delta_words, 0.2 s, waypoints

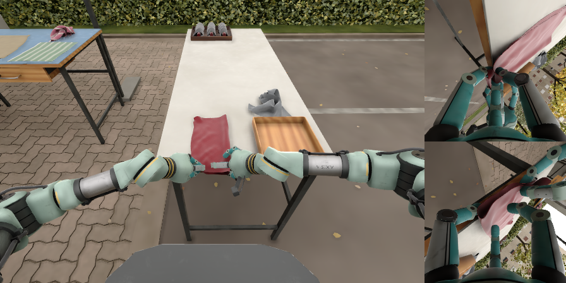R 38 560 443, -54 66 52, -48 -75 46, 49, tips 0 -33 146, 28 16 146, -28 16 146. L -47 558 427, 51 67 53, -39 -36 84, 0, tips 0 8 148, 9 -5 149, -7 -2 148. Base. Head 0 45. Camera 1397, 0 71 71, 100 0 0

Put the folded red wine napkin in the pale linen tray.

R right 1 up 1 near 1 close 10t500503499i496498499m504498499 L open 11t500483490i477513485m520510487 E500500
